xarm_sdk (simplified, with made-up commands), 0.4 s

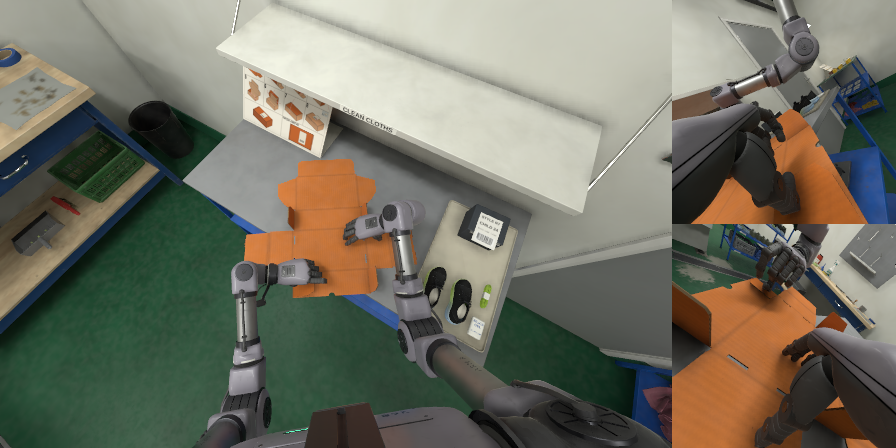R 440 -139 15, 1 3 -100, 7 100 3, 96, tips 15 -13 122, 26 106 124, 5 107 125, -16 106 121, -39 99 105. L 319 38 33, -5 -58 -81, 6 81 -58, 27, tips 15 -18 108, 24 -75 109, 5 -44 74, -11 -40 66, -27 -38 60. Base. Head -8 69. Camera 215 -8 788, 36 -5 -93, -14 -99 0
right.set_servo_cartesian([439.6, -138.9, 14.7, 178.0, 0.6, 175.9])
right.set_gripper_position(850)
right.move_thumb(15.3, -12.7, 122.4)
right.move_index(25.9, 105.6, 124.4)
right.move_middle(5.0, 107.1, 125.3)
right.move_ring(-16.1, 106.2, 121.4)
right.move_little(-39.1, 99.3, 104.6)
left.set_servo_cartesian([318.7, 37.7, 32.6, -144.4, -0.1, 175.4])
left.set_gripper_position(237)
left.move_thumb(14.7, -17.7, 108.3)
left.move_index(23.5, -75.5, 109.5)
left.move_middle(5.0, -43.6, 74.2)
left.move_ring(-11.3, -40.1, 66.2)
left.move_little(-27.0, -37.5, 60.0)
base.move(0.0, 0.0, 0.0)
head.move(-8.0, 68.7)

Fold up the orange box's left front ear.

right.set_servo_cartesian([438.5, -138.6, 1.1, 180.0, 0.0, 175.4])
right.set_gripper_position(789)
right.move_thumb(12.3, -8.7, 122.4)
right.move_index(25.6, 105.6, 124.6)
right.move_middle(5.0, 105.1, 127.3)
right.move_ring(-16.2, 106.4, 121.4)
right.move_little(-39.7, 101.7, 103.5)
left.set_servo_cartesian([323.5, 82.9, 63.8, -153.1, 0.0, 175.5])
left.set_gripper_position(233)
left.move_thumb(16.0, -17.5, 108.3)
left.move_index(23.6, -75.0, 109.3)
left.move_middle(5.0, -43.6, 73.6)
left.move_ring(-11.3, -40.4, 66.4)
left.move_little(-26.7, -37.4, 59.8)
